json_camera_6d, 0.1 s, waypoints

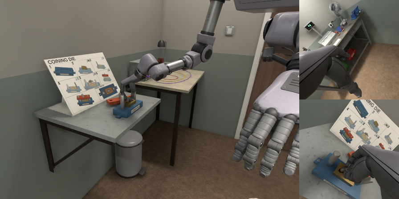R -116 -9 952, -6 93 37, -92 -19 33, 15, tips 15 30 124, 22 60 125, 5 61 125, -12 43 56, -28 40 51. L 198 83 316, -4 93 36, 81 -18 56, 96, tips 15 12 123, 26 -105 124, 5 -106 125, -16 -106 122, -40 -102 103. Base. Camera 417, 4 -93 -36
{"right": {"position": [-0.116, -0.009, 0.952], "rotation": [-0.378, 0.321, -0.868, -0.924, -0.188, 0.332], "gripper": 0.015, "thumb": [0.015, 0.030, 0.124], "index": [0.022, 0.060, 0.125], "middle": [0.005, 0.061, 0.125], "ring": [-0.012, 0.043, 0.056], "little": [-0.028, 0.040, 0.051]}, "left": {"position": [0.198, 0.083, 0.316], "rotation": [-0.585, -0.316, 0.747, 0.810, -0.183, 0.557], "gripper": 0.096, "thumb": [0.015, 0.012, 0.123], "index": [0.026, -0.105, 0.124], "middle": [0.005, -0.106, 0.125], "ring": [-0.016, -0.106, 0.122], "little": [-0.040, -0.102, 0.103]}, "base": [0.000, 0.000, 0.000]}

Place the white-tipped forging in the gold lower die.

{"right": {"position": [-0.115, -0.003, 0.953], "rotation": [-0.365, 0.319, -0.875, -0.928, -0.205, 0.312], "gripper": 0.001, "thumb": [0.016, 0.043, 0.120], "index": [0.022, 0.054, 0.123], "middle": [0.005, 0.053, 0.122], "ring": [-0.012, 0.042, 0.056], "little": [-0.027, 0.040, 0.051]}, "left": {"position": [0.198, 0.083, 0.316], "rotation": [-0.585, -0.316, 0.747, 0.810, -0.183, 0.558], "gripper": 0.096, "thumb": [0.015, 0.012, 0.123], "index": [0.026, -0.105, 0.124], "middle": [0.005, -0.106, 0.125], "ring": [-0.016, -0.106, 0.122], "little": [-0.040, -0.102, 0.103]}, "base": [0.000, 0.000, 0.000]}
